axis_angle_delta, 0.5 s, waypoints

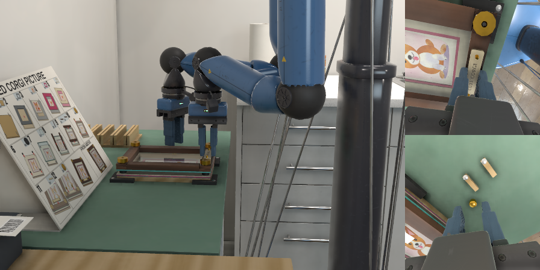R 364 -154 44, 0 0 -100, -50 -87 0, 30. L 258 0 56, 0 0 -100, -100 1 0, 17. Base. Camera 176 1348 418, 7 -97 -23, -100 -7 0

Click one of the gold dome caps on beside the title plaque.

right position: 0.0 -0.1 -1.1
left position: 0.0 0.1 1.2; gripper: 2.8
base: 0.0 0.0 0.0
